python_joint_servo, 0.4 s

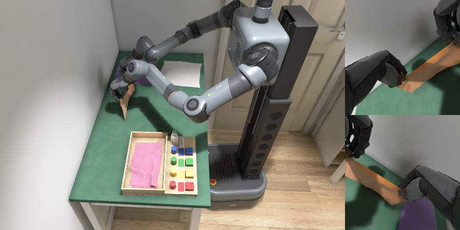R joints 37 42 -46 99 23 -75 62, 643 -163 134, -1 1 -100, 99 -15 -1, 0, tips 17 43 122, 24 57 124, 6 60 124, -13 53 121. L joints 53 26 -59 83 28 -67 56, 671 -1 137, 1 0 -100, -99 16 -1, 0, tips 15 -43 121, 24 -56 124, 6 -55 124, -13 -51 121. Torso joints 709. Base. Camera 461 1026 1051, -3 -69 -72, -100 5 0
right.servo_j([0.645, 0.725, -0.802, 1.730, 0.410, -1.313, 1.088])
right.gripper.move(0.000)
right.move_thumb(0.017, 0.043, 0.122)
right.move_index(0.024, 0.057, 0.124)
right.move_middle(0.006, 0.060, 0.124)
right.move_ring(-0.013, 0.053, 0.121)
left.servo_j([0.927, 0.451, -1.022, 1.448, 0.484, -1.176, 0.981])
left.gripper.move(0.000)
left.move_thumb(0.015, -0.043, 0.121)
left.move_index(0.024, -0.056, 0.124)
left.move_middle(0.006, -0.055, 0.124)
left.move_ring(-0.013, -0.051, 0.121)
torso.move(0.709)
base.move(0.000, 0.000, 0.000)

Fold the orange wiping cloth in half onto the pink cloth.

right.servo_j([0.689, 0.738, -0.759, 1.775, 0.467, -1.404, 1.061])
right.move_thumb(0.021, 0.070, 0.107)
right.move_index(0.022, 0.039, 0.116)
right.move_middle(0.006, 0.050, 0.120)
right.move_ring(-0.013, 0.054, 0.121)
left.servo_j([0.965, 0.468, -0.977, 1.496, 0.529, -1.252, 0.956])
left.move_thumb(0.021, -0.070, 0.107)
left.move_index(0.022, -0.038, 0.116)
left.move_middle(0.006, -0.047, 0.119)
